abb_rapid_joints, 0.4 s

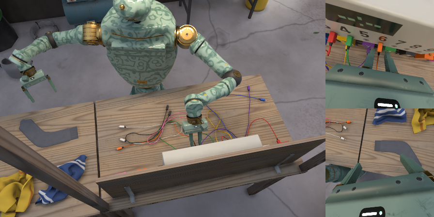R joints -28 60 60 117 130 -113 7, 341 -491 263, 42 30 -86, 58 -82 0, 110. L joints 66 54 -56 113 79 -106 96, 559 305 233, 57 13 -81, 24 -97 1, 28. Torso joints 347. Base. Camera 988 181 1320, -49 -4 -87, -6 100 -1
T_ROB_R: MoveAbsJ [-28.3,60.4,60.1,116.5,130.2,-113.0,6.8], vmax, fine, tool0;
T_ROB_R: g_MoveTo 110.0;
T_ROB_L: MoveAbsJ [65.9,53.9,-55.8,112.5,78.6,-106.3,96.0], vmax, fine, tool0;
T_ROB_L: g_MoveTo 27.7;
Set_torso [347.3];
Set_base [0.0,0.0,0.0];

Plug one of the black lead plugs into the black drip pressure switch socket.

T_ROB_L: MoveAbsJ [61.1,65.7,-49.2,124.6,87.1,-90.9,67.4], vmax, fine, tool0;
T_ROB_L: g_MoveTo 33.7;
Set_base [0.1,0.0,0.0];
